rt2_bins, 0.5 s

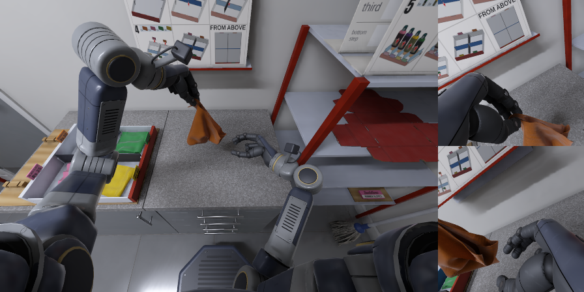R 446 -58 197, 18 93 -31, 98 -19 0, 32, tips 15 23 124, 24 70 125, 6 72 125, -10 40 66, -21 39 60. L 494 74 352, 9 -32 -94, -98 12 -14, 0, tips 15 -41 124, 24 -53 125, 6 -51 124, -10 -43 56, -22 -42 51. Base. Head 0 52. Camera 108 0 635, 61 0 -79, 0 -100 0

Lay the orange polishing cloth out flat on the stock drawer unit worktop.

0 132 142 161 128 129 125 187 128 126 128 128 127 128 128 126 128 128 128 129 128 128 128 128 128 128 128 128 128 255 128 128 128 128 128 128 128 128 128 128 128 129 128 128 128 128 128 128 128 128
